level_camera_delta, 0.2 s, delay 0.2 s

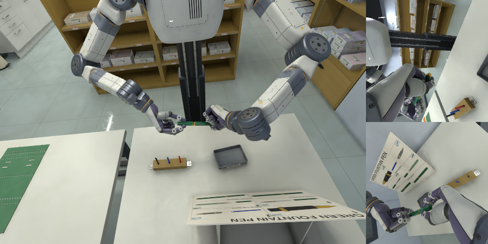R -61 521 430, 98 21 4, -13 74 -66, 6, tips 14 36 124, 24 57 125, 6 58 125, -10 43 56, -22 41 51. L 29 549 427, -68 73 6, -4 4 -100, 0, tips 36 -59 113, 21 -42 66, 5 -40 64, -10 -37 59, -22 -37 55. Base. Camera 755, -9 76 64, 99 11 0

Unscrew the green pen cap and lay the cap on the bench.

R500500500501500500494t500503499i500499500m500498499r500500500l500500500 L500500500500500500500t495482487i499501499m500500500r500500500l500500500
